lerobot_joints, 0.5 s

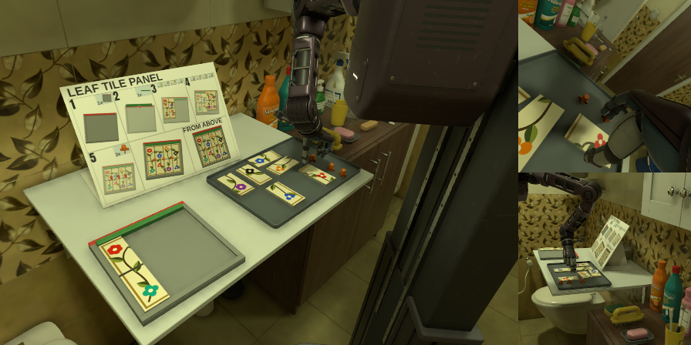R joints 56 73 -135 121 43 -73 -152, 104 -377 63, 0 1 -100, -69 -73 0, 56, tips 13 5 105, 20 73 105, 5 74 105, -9 34 55, -18 33 50. Torso joints 927. Base. Camera 229 502 577, 3 -83 -55, -100 -7 5
{"j1.pos": 56.2, "j2.pos": 72.7, "j3.pos": -135.4, "j4.pos": 120.9, "j5.pos": 43.0, "j6.pos": -72.7, "j7.pos": -152.0, "grip.pos": 69, "thumb_x.pos": 12.8, "thumb_y.pos": 5.3, "thumb_z.pos": 104.5, "index_x.pos": 20.2, "index_y.pos": 73.2, "index_z.pos": 105.4, "middle_x.pos": 4.8, "middle_y.pos": 73.6, "middle_z.pos": 105.0, "ring_x.pos": -8.6, "ring_y.pos": 33.6, "ring_z.pos": 55.4, "little_x.pos": -18.1, "little_y.pos": 32.7, "little_z.pos": 49.8, "t1.pos": 926.8, "forward.pos": 0.0, "left.pos": 0.0, "turn_left.pos": 0.0}

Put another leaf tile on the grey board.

{"j1.pos": 50.0, "j2.pos": 71.2, "j3.pos": -132.8, "j4.pos": 118.3, "j5.pos": 38.7, "j6.pos": -71.8, "j7.pos": -151.5, "grip.pos": 69, "thumb_x.pos": 13.0, "thumb_y.pos": 5.7, "thumb_z.pos": 104.5, "index_x.pos": 20.2, "index_y.pos": 72.5, "index_z.pos": 105.4, "middle_x.pos": 4.8, "middle_y.pos": 73.8, "middle_z.pos": 105.1, "ring_x.pos": -8.7, "ring_y.pos": 34.0, "ring_z.pos": 55.0, "little_x.pos": -17.7, "little_y.pos": 32.6, "little_z.pos": 49.0, "t1.pos": 927.3, "forward.pos": -0.1, "left.pos": 0.0, "turn_left.pos": 0.0}
